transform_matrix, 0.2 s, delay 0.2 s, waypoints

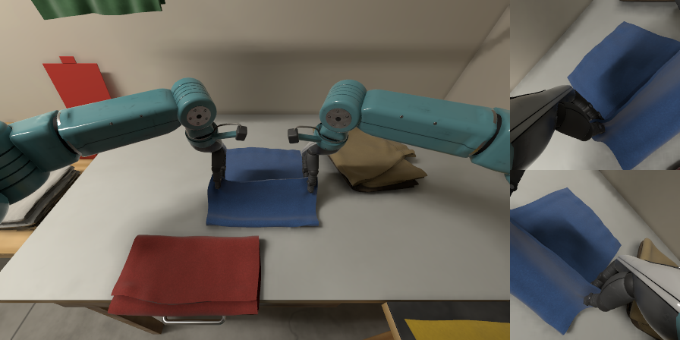R 516 -138 906, -42 0 -91, 91 0 -42, 0, tips 15 35 125, 21 49 125, 3 48 125. L 526 93 906, -42 0 -91, -91 1 42, 0, tips 14 -39 124, 22 -47 125, 5 -48 127. Base. Head 0 45. Camera 176 0 1299, 71 0 -71, 0 -100 0
right matrix: 0.000 0.906 -0.424 0.516 1.000 -0.001 -0.002 -0.138 -0.002 -0.424 -0.906 0.906; gripper: 0.000; thumb: 0.015 0.035 0.125; index: 0.021 0.049 0.125; middle: 0.003 0.048 0.125
left matrix: -0.007 -0.907 -0.421 0.526 -1.000 0.007 0.002 0.093 0.001 0.421 -0.907 0.906; gripper: 0.000; thumb: 0.014 -0.039 0.124; index: 0.022 -0.047 0.125; middle: 0.005 -0.048 0.127
base: 0.000 0.000 0.000
head: 0.001 0.785

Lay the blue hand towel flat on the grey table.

right matrix: 0.000 0.902 -0.432 0.526 1.000 -0.001 -0.002 -0.139 -0.002 -0.432 -0.902 0.893; thumb: 0.020 0.073 0.106; index: 0.019 0.025 0.113; middle: 0.005 0.036 0.118
left matrix: -0.005 -0.905 -0.426 0.537 -1.000 0.005 0.001 0.094 0.001 0.426 -0.905 0.893; thumb: 0.019 -0.073 0.106; index: 0.018 -0.025 0.112; middle: 0.005 -0.034 0.119
head: 0.001 0.782
